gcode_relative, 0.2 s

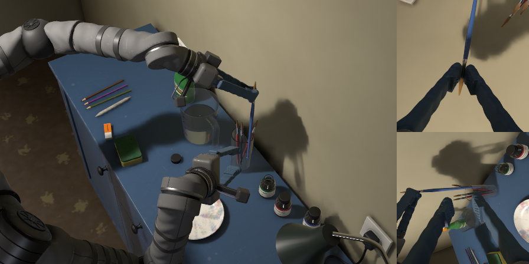R 524 -369 1121, 84 18 -52, -42 -40 -81, 30. L 681 -286 1167, 55 -64 -54, 52 76 -38, 5. Camera -57 -838 2131, 45 45 -77, 69 -72 -2

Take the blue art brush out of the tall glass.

T2 G91 G1 X-11.2 Y-2.3 Z-23.2 A-11.5 B14.6 C1.9 S0.0
